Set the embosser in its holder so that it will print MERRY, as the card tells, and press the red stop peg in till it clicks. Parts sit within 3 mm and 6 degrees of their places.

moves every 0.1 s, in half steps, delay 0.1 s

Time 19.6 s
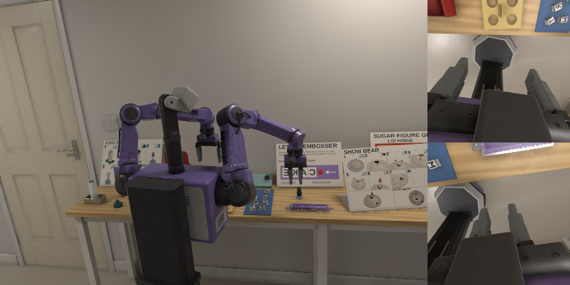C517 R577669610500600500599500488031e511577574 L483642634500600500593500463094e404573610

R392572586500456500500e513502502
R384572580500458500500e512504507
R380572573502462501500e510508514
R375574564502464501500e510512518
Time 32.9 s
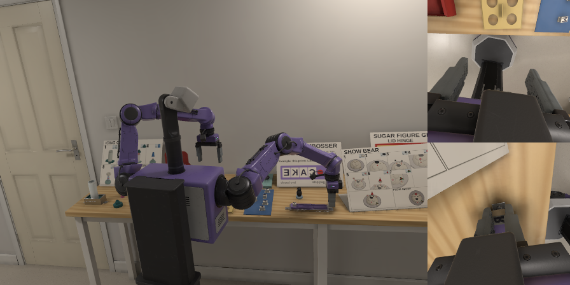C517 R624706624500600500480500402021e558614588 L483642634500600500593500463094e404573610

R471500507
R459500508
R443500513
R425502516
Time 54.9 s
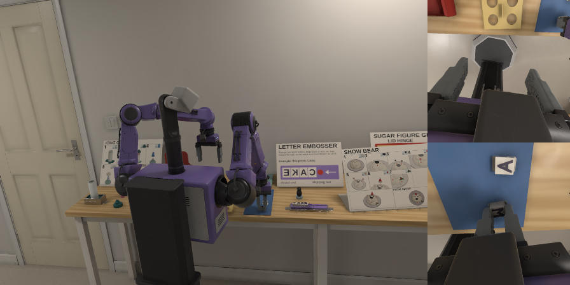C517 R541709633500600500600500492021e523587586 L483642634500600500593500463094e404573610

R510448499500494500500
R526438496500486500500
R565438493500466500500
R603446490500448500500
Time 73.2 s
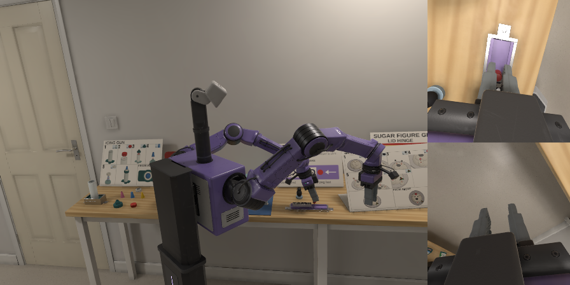C517 R643674562500600500570500572031e574591524 L607701627534594493479500402012e514615650

hold
L500500500
hold
L499508498
L498514499
L498518501
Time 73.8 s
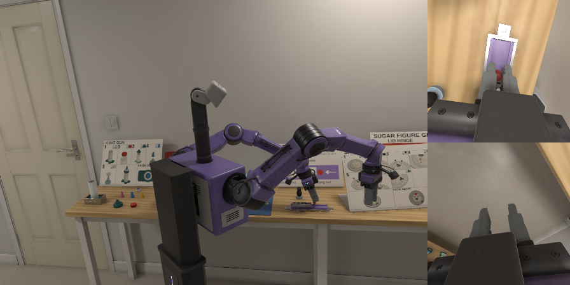C517 R643674562500600500570500572031e574591524 L607701627534594493479500402012e514615650

L498514501
L501508502
hold
hold
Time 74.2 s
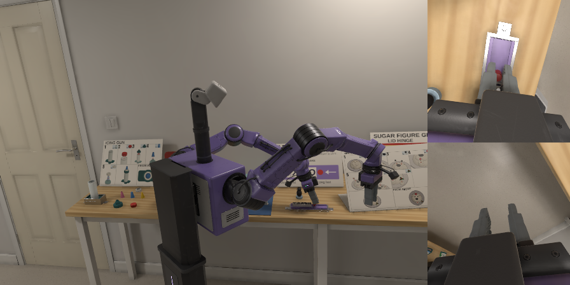C517 R643674562500600500570500572031e574591524 L606704627534594493479500402012e514616650

hold
L498502499
L498504499
L498508499
L500508500
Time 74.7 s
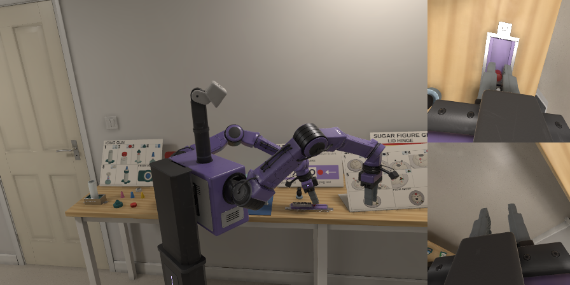C517 R643674562500600500570500572031e574591524 L606704627534594493479500402012e514616650

L500510500
L500512500e502512506
L500518500
L500522500
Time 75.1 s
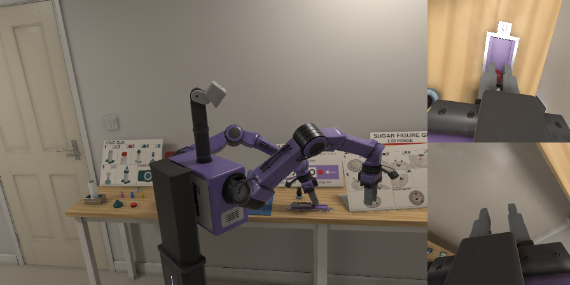C517 R643674562500600500570500572031e574591524 L606705627535594493479500402012e514617650

L500524500
L500528500
hold
hold
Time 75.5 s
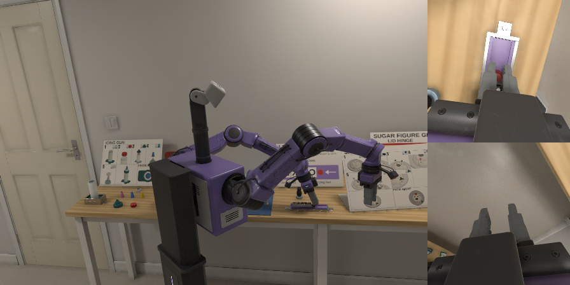C517 R642673562500600500570500572031e574591524 L606705627535593493479500402012e514618651

L500514500
L500502500
L498498501
L496496501
hold
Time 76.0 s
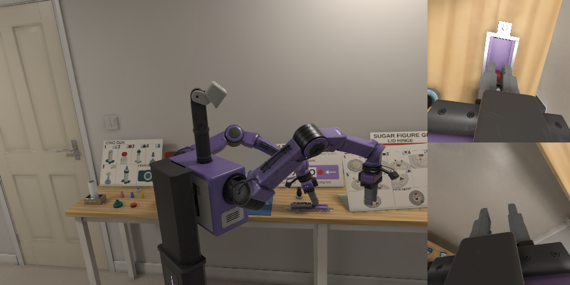C517 R643674562500600500570500572031e574591524 L606705627534594493479500402012e514617651

hold
hold
hold
hold
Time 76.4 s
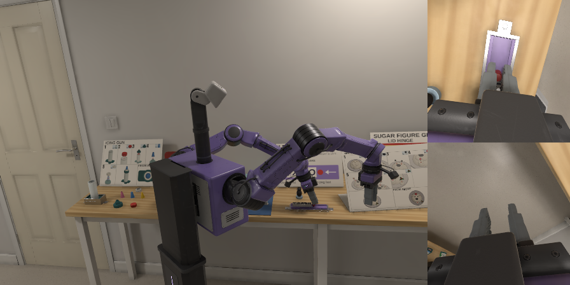C517 R643674562500600500570500572031e574591524 L606704627534594493479500402012e514617651

L500504500
L500506500
L500508500
L500508500
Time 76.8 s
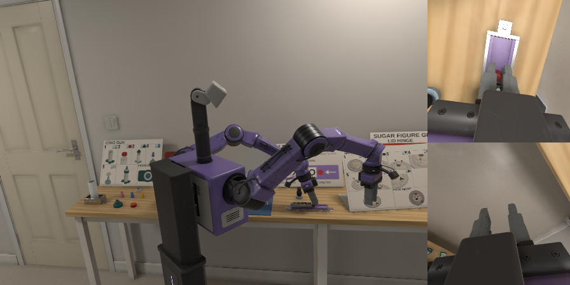C517 R643674562500600500570500572031e574591524 L606704627534594493479500402012e514617651

L500512500
L500516500
L500522500
L500524500
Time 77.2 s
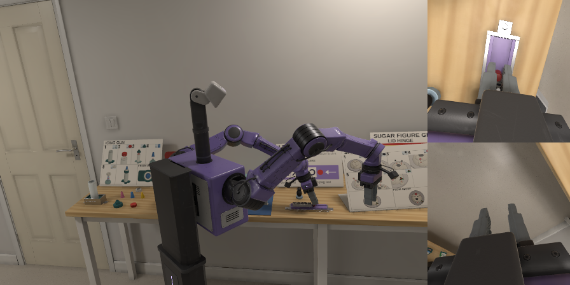C517 R643673562500600500570500572031e574591524 L606705627535593493479500402012e514617651

L500526500
L500528500
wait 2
L500514500
L500504500
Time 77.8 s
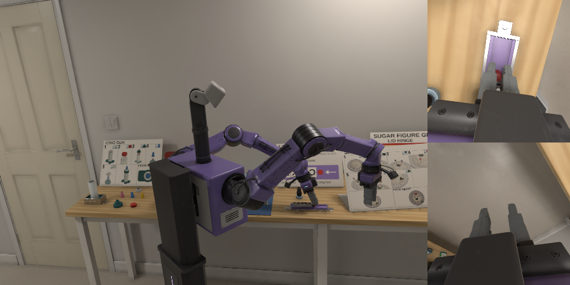C517 R642673562500600500570500572031e574591524 L606705627536593493479501402012e514617651

L498500501
hold
hold
L496500501
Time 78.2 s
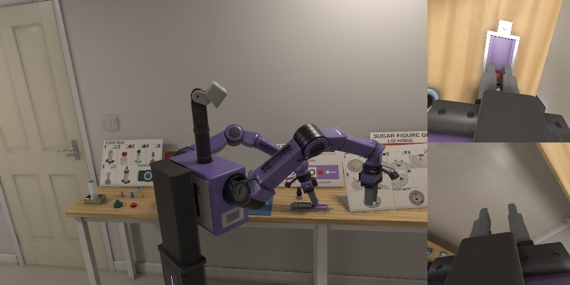C517 R643674562500600500570500572031e574591524 L606705627534594493479500402012e514617651

L498502501
L498506501
L498508501
L498512501
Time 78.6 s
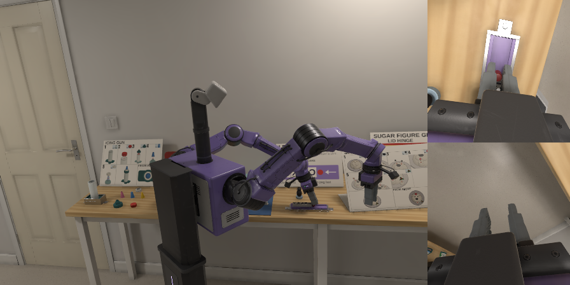C517 R643674562500600500570500572031e574591524 L606705627534594493479500402012e514616651

L498514501
L498518501
L498522501
L498522501
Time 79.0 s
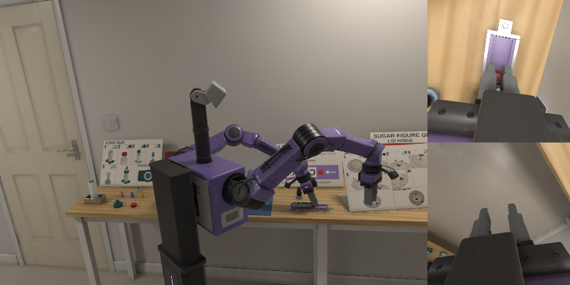C517 R643674562500600500570500572031e574591524 L606705627535593493479500402012e514617651

L498522501
hold
hold
L498508501
L498504501501500504514
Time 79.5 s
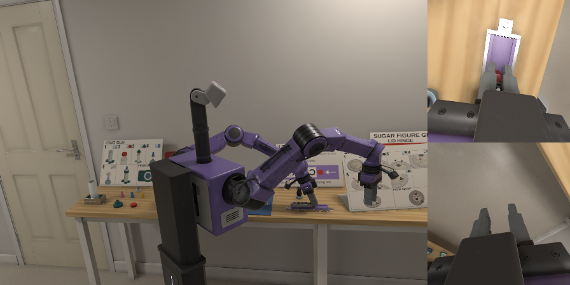C517 R643674562500600500570500572031e574591524 L606706627535593493479500402012e514617651

L498502501
hold
hold
L500494500
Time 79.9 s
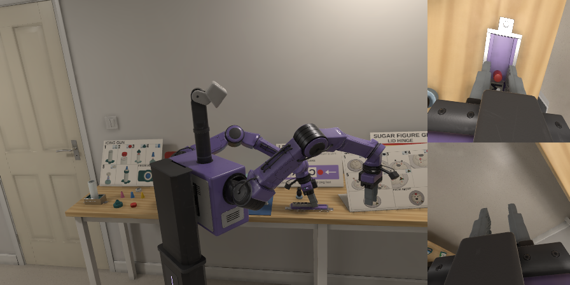C517 R643674562500600500570500572031e574591524 L606707628534594493479500402026e514618651

L500482500
L501462502
L500438500
L498420501
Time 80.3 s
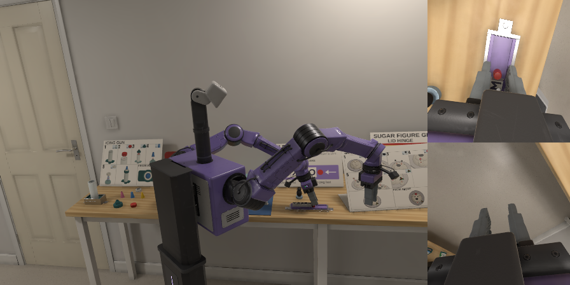C517 R643674562500600500570500572031e574591524 L606703628534594493479501402026e514616651

L498416499
L498422501e482468510
L500440500
L500458500
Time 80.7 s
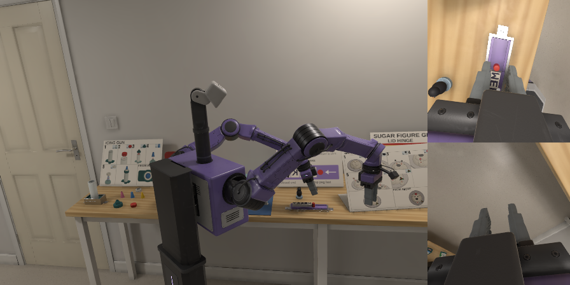C517 R643674562500600500570500572031e574591524 L605689627534594493479501402026e511609651

L501476502
L500490500
hold
hold
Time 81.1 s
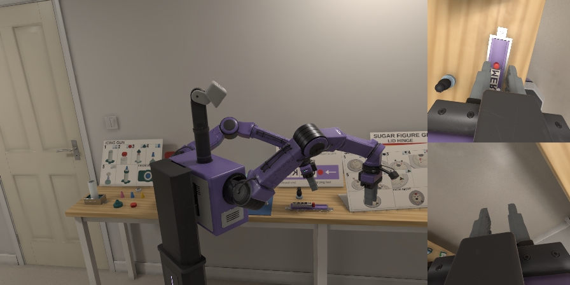C517 R643674562500600500570500572031e574591524 L605685628534594493479501402026e510607652

hold
hold
hold
hold
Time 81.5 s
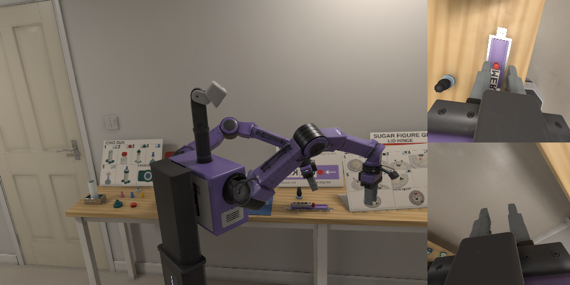C517 R643674562500600500570500572031e574591524 L605685627534594493479501402026e510607652

hold
hold
hold
hold
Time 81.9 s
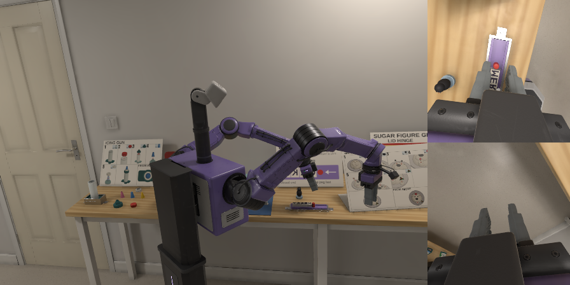C517 R643674562500600500570500572031e574591524 L605685627534594493479501402026e510607652

done
